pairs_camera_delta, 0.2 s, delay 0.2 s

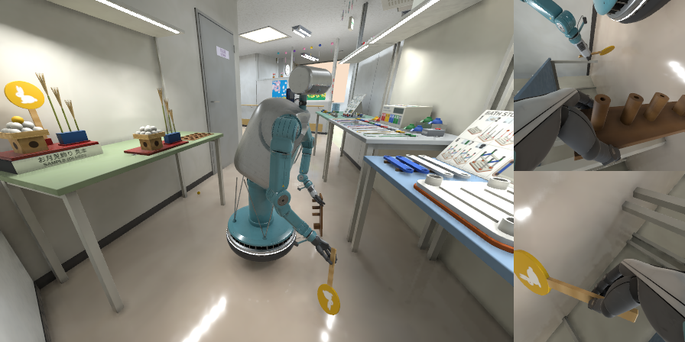R 379 461 942, 31 63 -71, 83 20 53, 2, tips 16 37 124, 21 54 126, 4 54 126. L 479 228 1386, 73 67 14, 9 -30 95, 70, tips 15 -4 125, 21 -93 125, 4 -86 126. Base. Camera 1036, -1 -93 -37

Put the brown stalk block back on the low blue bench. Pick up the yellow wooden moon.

R: position x=+0 y=+0 z=+0 rotation rx=-0.1 ry=+0.0 rz=+0.0 grip=-2 thumb thumb_x=+1 thumb_y=+21 thumb_z=-8 index index_x=-1 index_y=-15 index_z=-7 middle middle_x=+0 middle_y=-5 middle_z=-2 | L: position x=+0 y=+0 z=+0 grip=-15 thumb thumb_x=+2 thumb_y=-21 thumb_z=-1 index index_x=-1 index_y=+17 index_z=+0 middle middle_x=+0 middle_y=+1 middle_z=+0 | base forward=+14 left=+18 turn_left=-12.1
